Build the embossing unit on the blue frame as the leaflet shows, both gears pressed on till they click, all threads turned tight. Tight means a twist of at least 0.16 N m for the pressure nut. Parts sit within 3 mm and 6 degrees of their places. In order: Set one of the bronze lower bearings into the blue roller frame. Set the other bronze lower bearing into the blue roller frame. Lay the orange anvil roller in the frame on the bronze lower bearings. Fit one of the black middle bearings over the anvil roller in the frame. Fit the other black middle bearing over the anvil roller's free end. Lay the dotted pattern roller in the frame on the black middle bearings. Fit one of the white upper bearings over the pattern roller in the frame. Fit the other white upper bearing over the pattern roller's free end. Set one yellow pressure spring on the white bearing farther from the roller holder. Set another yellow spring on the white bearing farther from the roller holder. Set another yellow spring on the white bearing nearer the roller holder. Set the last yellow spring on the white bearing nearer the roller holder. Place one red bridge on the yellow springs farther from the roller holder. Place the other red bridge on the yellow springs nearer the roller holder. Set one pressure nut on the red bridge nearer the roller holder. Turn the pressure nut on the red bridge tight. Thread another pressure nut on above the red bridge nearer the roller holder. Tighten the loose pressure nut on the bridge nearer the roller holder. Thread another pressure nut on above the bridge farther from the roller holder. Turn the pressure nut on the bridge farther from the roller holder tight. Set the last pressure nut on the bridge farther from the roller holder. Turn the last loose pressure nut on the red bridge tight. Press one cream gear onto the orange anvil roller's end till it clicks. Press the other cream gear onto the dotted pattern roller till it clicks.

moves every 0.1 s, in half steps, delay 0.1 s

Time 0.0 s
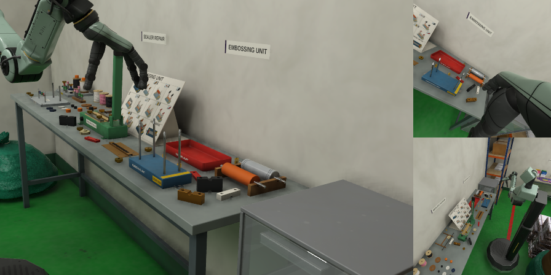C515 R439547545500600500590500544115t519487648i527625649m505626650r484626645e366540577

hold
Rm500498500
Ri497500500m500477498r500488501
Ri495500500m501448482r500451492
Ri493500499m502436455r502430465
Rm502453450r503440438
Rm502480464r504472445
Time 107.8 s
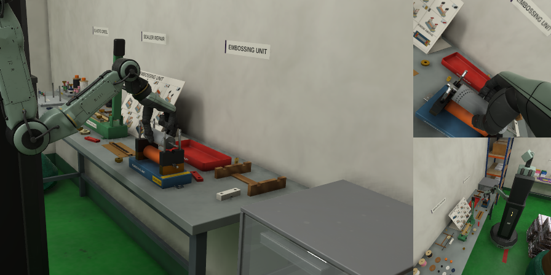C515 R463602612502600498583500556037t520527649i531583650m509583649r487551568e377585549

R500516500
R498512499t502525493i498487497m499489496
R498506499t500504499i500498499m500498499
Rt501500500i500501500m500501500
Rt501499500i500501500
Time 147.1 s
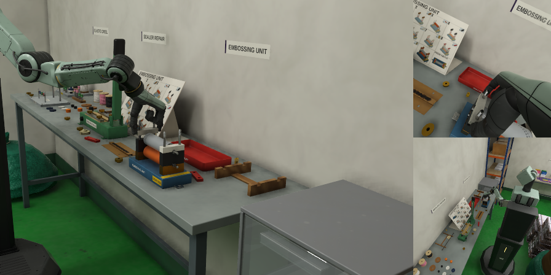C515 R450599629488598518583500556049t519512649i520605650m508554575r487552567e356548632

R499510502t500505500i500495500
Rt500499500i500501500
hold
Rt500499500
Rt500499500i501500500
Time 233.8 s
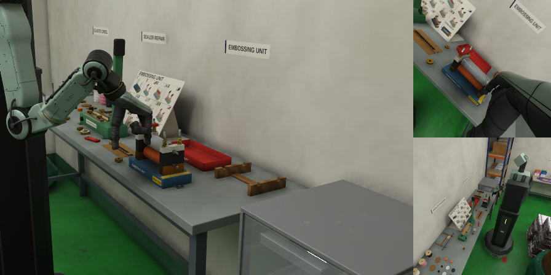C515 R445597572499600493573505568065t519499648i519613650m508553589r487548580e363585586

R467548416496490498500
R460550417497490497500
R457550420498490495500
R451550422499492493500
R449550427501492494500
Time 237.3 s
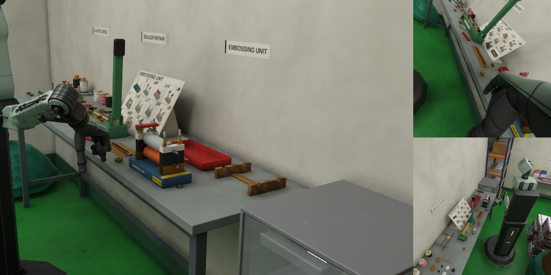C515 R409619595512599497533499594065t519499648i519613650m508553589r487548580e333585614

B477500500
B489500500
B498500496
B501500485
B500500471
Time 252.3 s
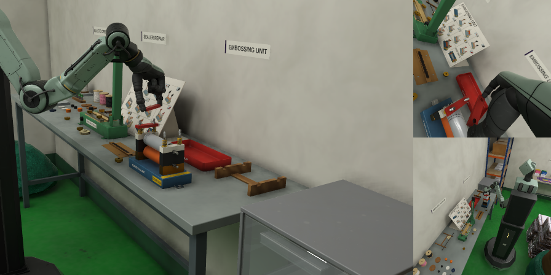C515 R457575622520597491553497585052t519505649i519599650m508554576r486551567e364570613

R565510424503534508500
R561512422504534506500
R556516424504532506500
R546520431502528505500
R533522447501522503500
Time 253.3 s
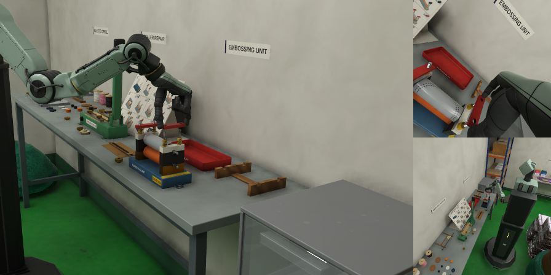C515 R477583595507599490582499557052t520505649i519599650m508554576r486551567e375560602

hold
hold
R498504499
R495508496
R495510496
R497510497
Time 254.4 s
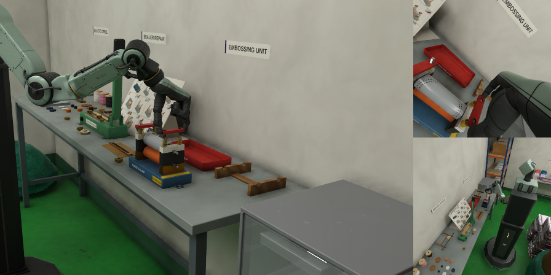C515 R476588594508599490582499557052t520505649i519599650m508554576r486551567e373562602

R500510500
R499510502
R499510502
R500512500
R498512499
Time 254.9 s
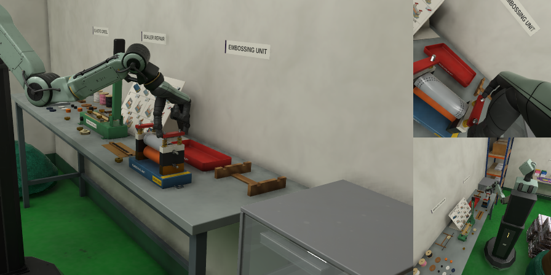C515 R476591594508599490582499557052t519505649i519599650m508554576r486551567e372562603

R498512499t500512500i501490500
Rt500505500i500496500
R500502500t500499500i499500500
Ri500500499
Rt500499500i501500500
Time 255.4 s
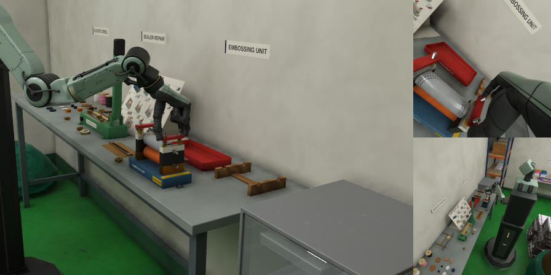C515 R476593594508599490582499557054t519504648i519600650m508554576r486551567e372563603

Rt500499500i501501500
Rt500498500i500502500
Rt500494500i500507500m500499503r500499502
Rt500493500i500512500m500499507r500499506
Rt500492500i500513500r500497508
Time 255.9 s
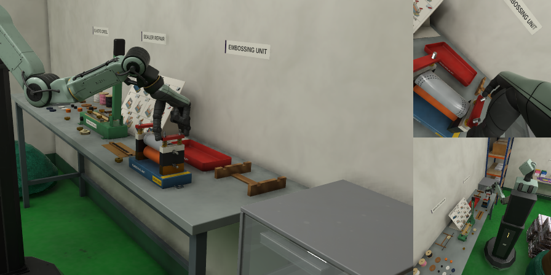C515 R476593594508599490582499557061t519499648i520605650m508553577r487551568e372563603

Rt500496500m500500507r500498508
Rt500499500m500500507r500499506
Rt500502500r500500504
Rt500503500m500500504
hold
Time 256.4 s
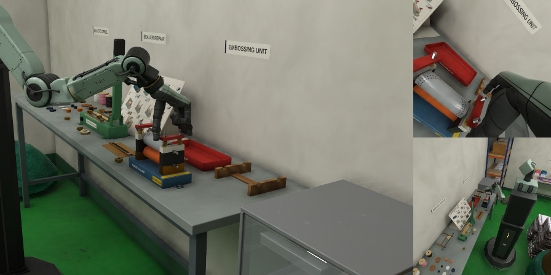C515 R476593594508599490582499557070t519495648i519616649m508553589r487548579e372563603

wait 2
R499474508500502500500
R499448522500506500500t500503500i500496500
R499440546501512498500t500506500i500493500
R498444569500518496500t500509500i500490500
R496448588501522492500t500510500i500490500
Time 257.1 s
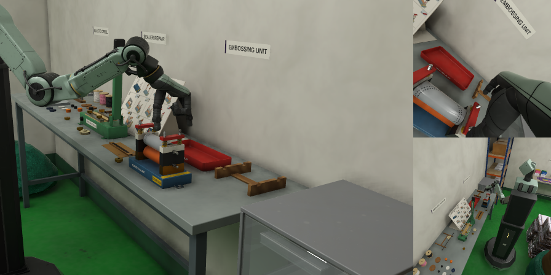C515 R476584599508599490585498553064t519499649i519612650m508553590r487548579e373563605

R494452596504524491500t500511500i500489500
R491454594507526490500t500512500i500489500
R485462592510526491500t500511500i500489500
R483488587512526497500t500511500i500489500
R483518582512526503500t500509500i500496500
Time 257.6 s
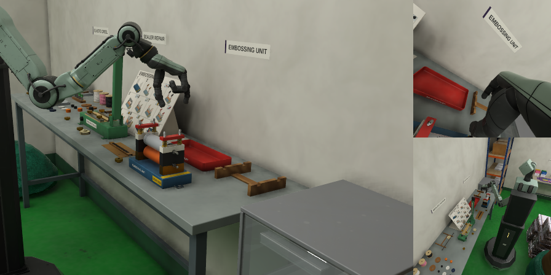C515 R473571625514599492594489531039t519516649i519595650m508553590r487548579e369567619

R482548580511526509500t500502500i500496500
R479566576511526514500t500502500
R475574574509526515500t500499500
R472574573507528514500t500505499i500494499m500500498r500500498
R467572573506528511500t500502500i500499500m499500500r500500501
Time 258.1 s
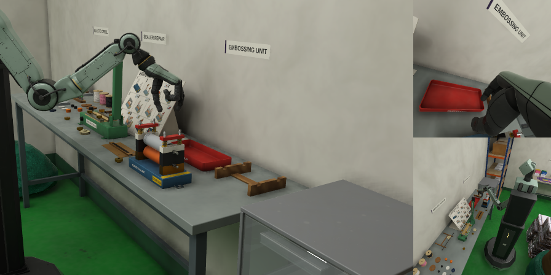C515 R467584647504600500600496505028t519523649i520588650m508553590r487548579e362572630

R464572571502528510500t500503500i500498500r500500501
R458574569501530507500t500499501i500502501m500500501
R455574567500530504500
R451570561497530501500t500499500
R448568558496530498500
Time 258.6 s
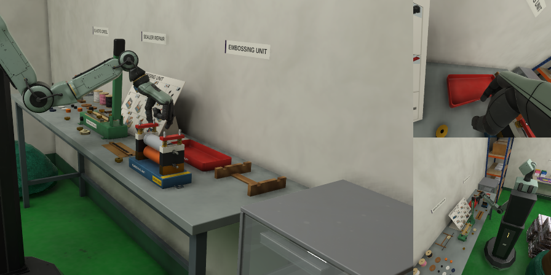C515 R456605667496600502597504476026t519525649i520587650m508552589r487548580e352575639

R453558551498524495500
R462546540498518495500
R478524521499510497500
R494508504
R501500498500500500500
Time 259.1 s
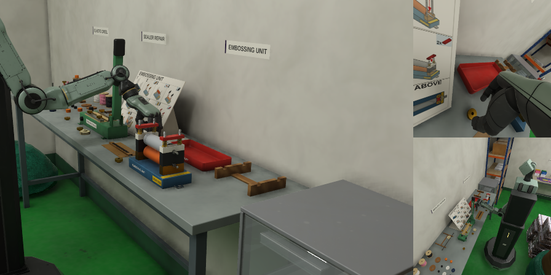C515 R445619678500600500590500457026t519525649i520588650m508552589r487548580e344578643

hold
R499502502
R501516503500508500500
R502530501500514500500
R502536501500512500500
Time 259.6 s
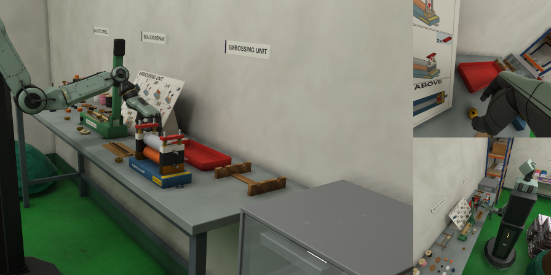C515 R445620678500600500589500455026t519525649i520588650m508552589r487548580e344578644

R501536498500508500500
R500532500
R498526499
R498514499
hold
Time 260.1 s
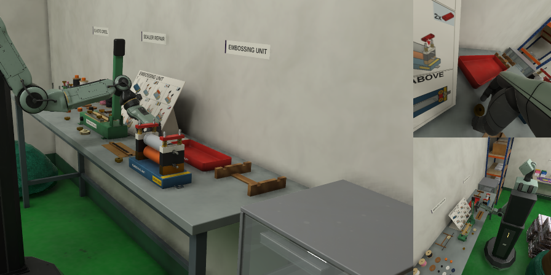C515 R446629678500600500586500449026t519525649i520588650m508552589r487548580e344578645

R500500500
Rt500502500i500498500
Rt500505500i500495500
Ri500495500
Rt500504500i500494500
Rt500504500i501494500
Ri501494500
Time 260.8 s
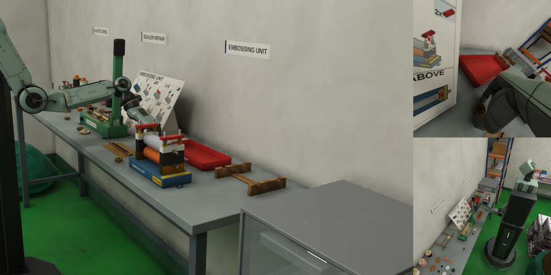C515 R446630678500600500586500449019t520530649i520583650m508552589r487548580e344578644

Rt500504500i501494500
Rt500504500i500495500
Rt500501500i500498500
Rt500505499i500494498m500500499r500500499
Rt501510497i502490496m500500496r500500496
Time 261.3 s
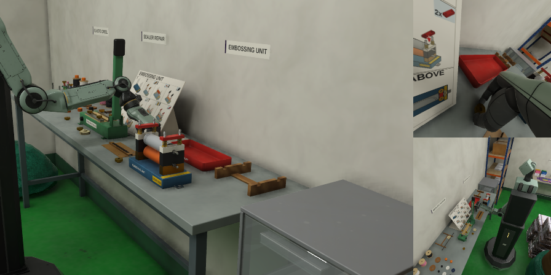C515 R446630678500600500586500449013t520532649i521577651m508553589r487548580e344578644

Rt501513496i502488496
Rm500500496r500500496
Rt501513497i501488497m500500496r500500497
Rm500500496r500500497
Rm500500496r500500497
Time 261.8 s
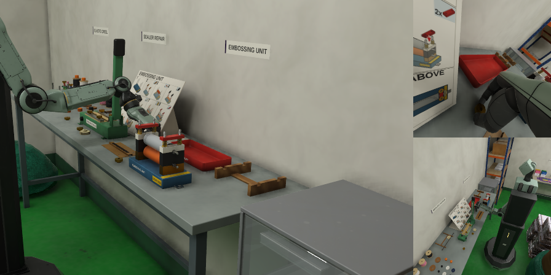C515 R446630678500600500586500449011t519534648i521575650m508553584r487549575e344578644

Rm500500496r500501497
R500496500
R500476500t502512497m500500497r500501497
R503454497
R515438487501498503500m500501497r500501497
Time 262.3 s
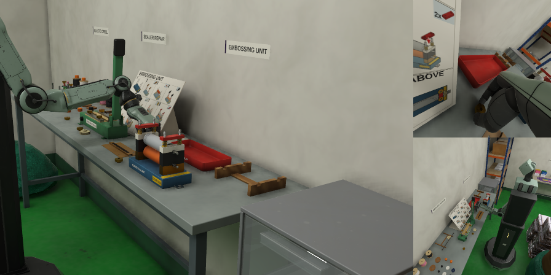C515 R446628678500600500586500449012t519534648i521575650m508553578r487550571e344578645

R528432471502496505500
R547438453502494505500
R559450437504492506500r500501499
R563454427504490506500
R561454422503488503500
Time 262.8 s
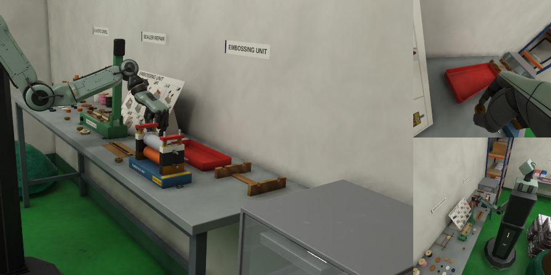C515 R455612669496600502588505453012t519534648i521575650m508554576r486551567e353574643

R556454420502488501500
R552454418502490501500
R548452416503490499500
R545452415501490498500
R539452412500490496500
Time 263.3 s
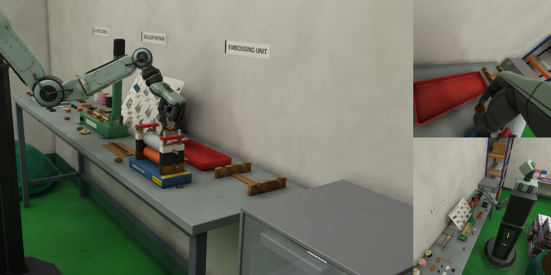C515 R471599646493600504593508463012t519534648i521575650m508554576r486551567e366569634

R535452413500490496500
R531452411498490495500
R526452408498490495500
R516458404498490495500
R510466404498490495500
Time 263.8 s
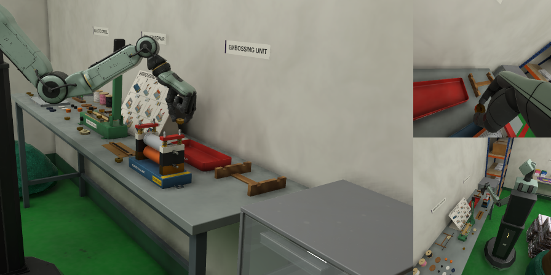C515 R480586622496600503596504473012t519534648i521575650m508554576r486551567e374563623

R501480410495492496500
R496490421495492496500
R494504449
R496514474498498499500
R500512491
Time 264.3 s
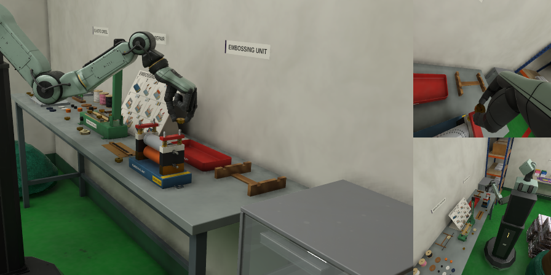C515 R481581599500600501598500481012t519534648i521575650m508554576r486551567e375562612

hold
R498500499
hold
hold
hold
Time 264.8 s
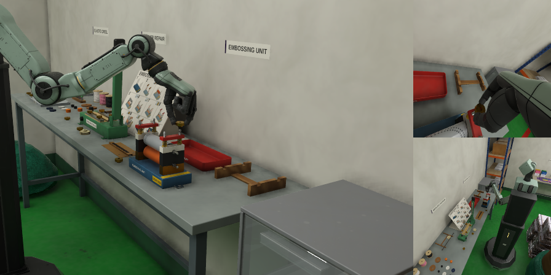C515 R481583598500600500598500481012t519534648i521575650m508554576r486551567e374563612

R500502500
R500506500
R497510501502500501500
R497510501
R500510500
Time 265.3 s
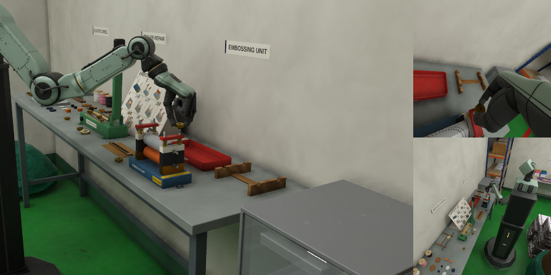C515 R481584598499600500598501481012t519534648i521575650m508554576r486551567e374563612

R500510500
R500510500
R499510502
R499508502
R498508499
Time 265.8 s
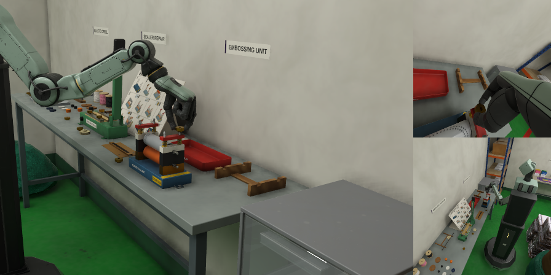C515 R481587598499600500598501481012t519534648i521575650m508554576r486551567e373564612

R500508500
R500506500
hold
hold
R499502502500530500500
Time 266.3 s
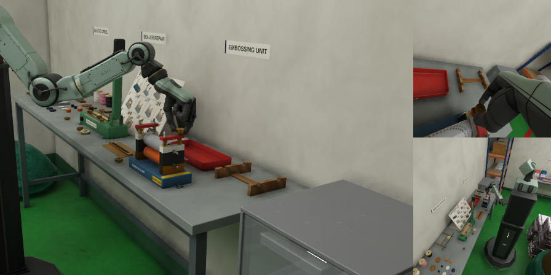C515 R481589598500600500598500481012t519534648i521575650m508554576r486551567e372564612

R499502502500562500500
R499502502500566500500t502509498i501491498
R498502499499542502500t501503499i500497499
R498502499499516502500t501499500i500500499
Rt501499500i500500499
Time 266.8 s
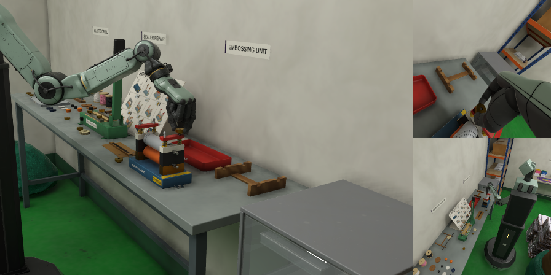C515 R481589598500600501582500443013t518534648i521576650m508554576r486551567e374564617

R497500501t501499500i500501500
Rt501499500
Rt500496500i500502500
Rt500494500i499507500m500499504r500499504
R501500498i499508500m500499507r500499506
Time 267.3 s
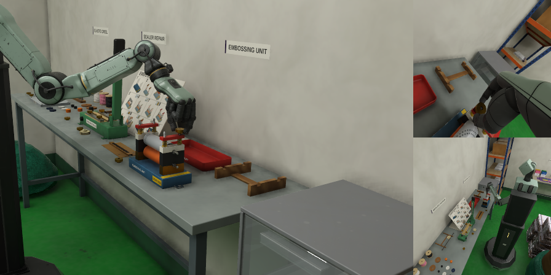C515 R481589598500600501582501443017t519530648i520580650m508554576r486551567e374563618

Rt500498501i499505500m500501508r500499508
Ri500501500m500500507r500499507
R500498500i500499500m500499506r500499506
Rm499499505r500499504
R498498499
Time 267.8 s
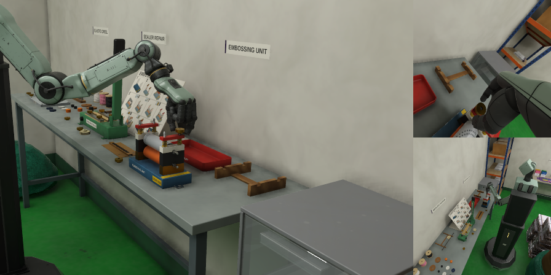C515 R481589598500600501582501443023t519527649i520586650m508552587r487549578e374563618

R496498498
R485498495m500500501
R470498493
R459500499
R455502508
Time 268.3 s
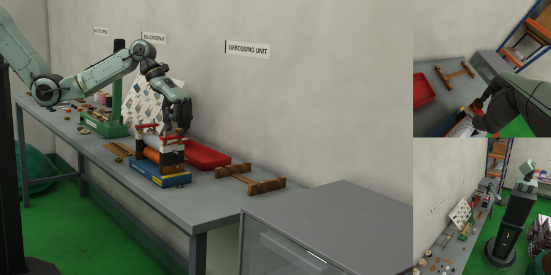C515 R476588597500600501582500443023t519527649i519587650m508552589r487549579e371565617

R465500528i500496500
R480500544i501494499
R506500551i501492499
R530500551i501494499
R548502526
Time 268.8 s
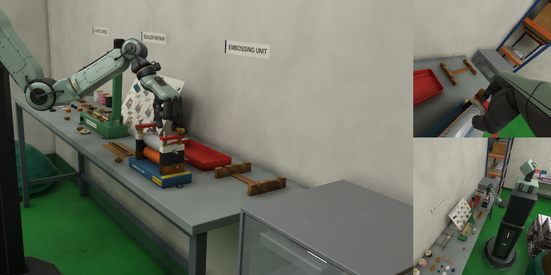C515 R471588605500600501582500442020t519527649i520581649m508552589r487549579e366569620

R548504495i499502500
R533498471i499503501
R515498456
R494498456
R473500462i499501500
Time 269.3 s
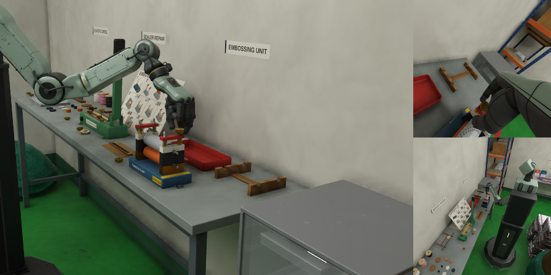C515 R480588601500600501582501443023t519527649i520586651m508552589r487549579e373564620

R461502480
R453502501i500496499
R462498527
R479500543i501493499
R506500551
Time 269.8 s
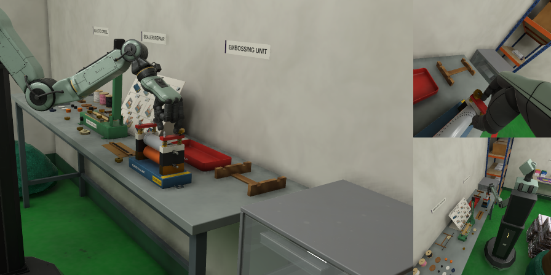C515 R470589599500600500581500442025t519527649i519589650m508552589r487549579e366569618

R531500549i500495499
R547502523i500501500
R547504497i499502500
R532498473i499503501
R515496456
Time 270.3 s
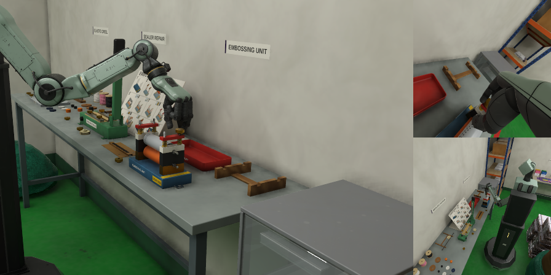C515 R479589606499600500582501443021t519527649i520582649m508552589r487549579e371566621

R494498456i499503501
R473500462
R459502479i500499499
R452502500
R462498527i500496499
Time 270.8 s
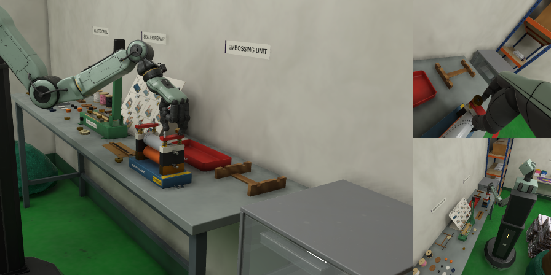C515 R474589597500600501582500443024t519527649i519589650m508552589r487549579e370567617

R478500545i501494499
R505502553i501494499
R531500549
R547500523
R548502495500498500500i499502501
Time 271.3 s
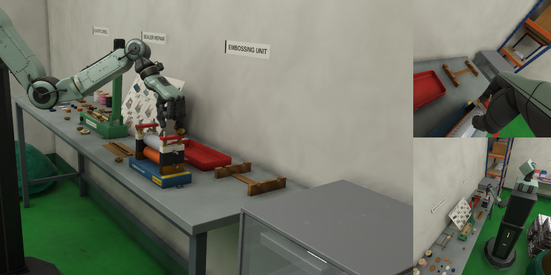C515 R473589607500600500582500443021t519527649i520582649m508552589r487549579e367568621

R540498461i499503501
R526498442
R513498457
R505498485
hold
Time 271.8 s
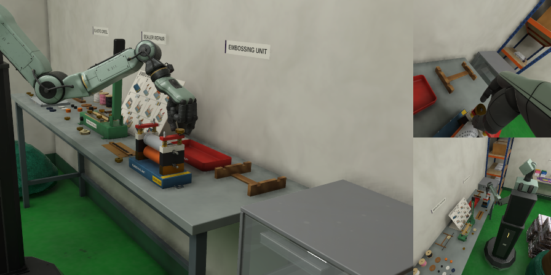C515 R482589598500600501582501443022t519527649i520585650m508552589r487549579e374563618

hold
R480500495
R463500494
R454498499
R457498509
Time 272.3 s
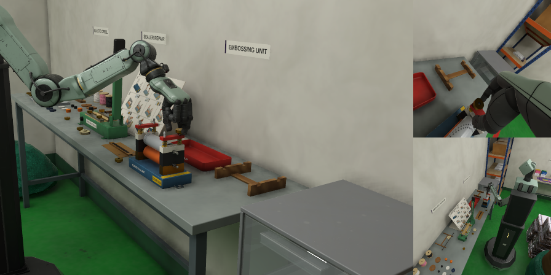C515 R476589597500600500582500443024t519527649i519587650m508552589r487549579e371566618

R466500527
R479502543i501493499
R503502552i501490499
R529500552i501490499
R549500528i500498500
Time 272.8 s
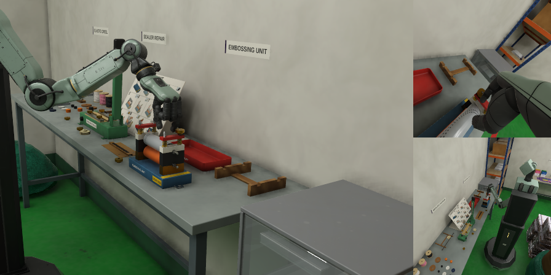C515 R470588604501600500581500442020t519527649i520581649m508552589r487549579e366570620

R550504501i500501500
R534500474i499503500
R515496456
R495498458
R477500463i499501501
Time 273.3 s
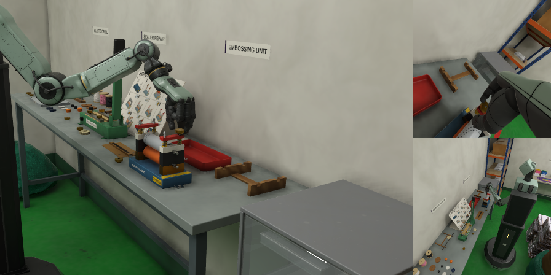C515 R480589601500600501582500443022t519527649i520585650m508552589r487549579e373564620

R463502479
R455502497
R460500521i500495499
R475500541i501493499
R501500553i501491498
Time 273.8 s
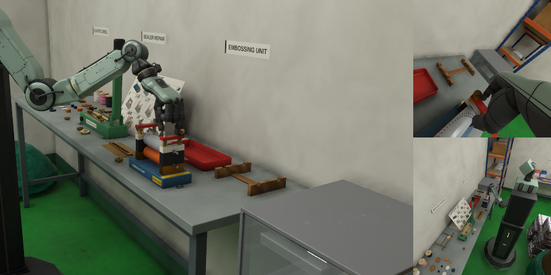C515 R470589599500600500582500442025t519527649i519591651m508552589r487549579e366569618

R527500553i501491498
R545500531
R548502502i499502501
R535500476i499504501
R518498460
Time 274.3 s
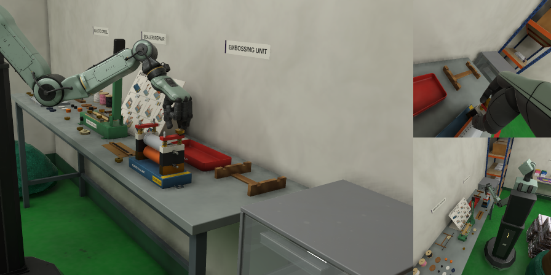C515 R478589606499600500582501443021t519527649i520582650m508552589r487549579e371566622

R497498457
R480500462
R464500477
R454500495
R457500518
